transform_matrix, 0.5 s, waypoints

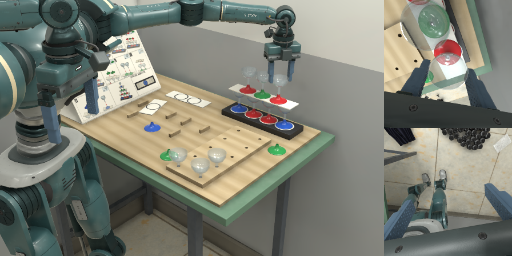R 319 -267 416, 0 0 -100, 0 -100 0, 110. L 528 576 204, 0 0 -100, 84 55 0, 55. Base. Camera 804 -887 807, -33 81 -48, 93 37 -1
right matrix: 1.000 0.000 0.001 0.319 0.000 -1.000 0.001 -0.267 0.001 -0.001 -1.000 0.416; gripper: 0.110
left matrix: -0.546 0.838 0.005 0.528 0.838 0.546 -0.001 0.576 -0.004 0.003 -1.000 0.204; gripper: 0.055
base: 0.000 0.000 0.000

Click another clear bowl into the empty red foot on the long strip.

right matrix: 1.000 0.000 0.001 0.319 0.000 -1.000 0.001 -0.267 0.001 -0.001 -1.000 0.415
left matrix: -0.546 0.838 0.005 0.528 0.838 0.546 -0.001 0.576 -0.004 0.003 -1.000 0.198; gripper: 0.044
